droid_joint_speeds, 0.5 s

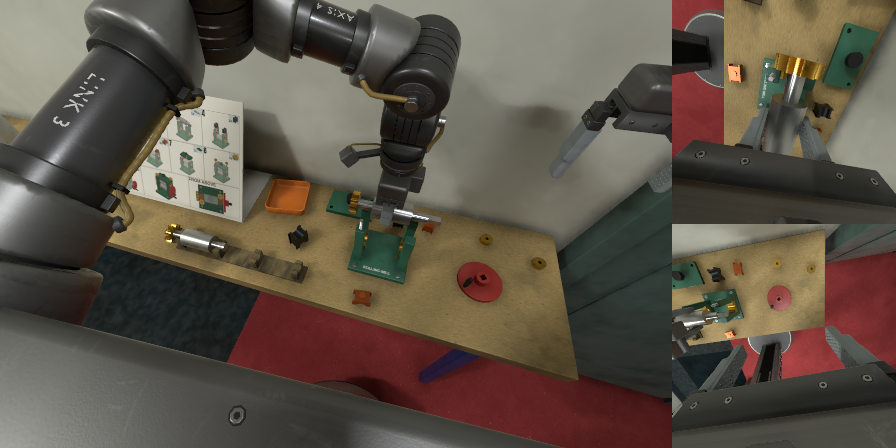R joints 139 36 -117 115 -78 37 163, 455 -270 1227, 0 0 -100, 0 -100 0, 110. L joints 109 -3 -110 92 -69 18 91, 490 -11 1041, 0 0 -100, 100 -7 0, 43. Torso joints 797. Base. Head 12 54. Camera 123 14 1483, 57 13 -81, 21 -98 0

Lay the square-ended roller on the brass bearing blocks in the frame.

[0.00, 0.00, 0.00, 0.00, 0.00, 0.00, 0.00, 0.00, -0.05, -0.01, -0.02, -0.01, 0.02, -0.05, 0.00, 0.70, 0.001, 0.000, 0.000, 0.000, 0.00, 0.00]
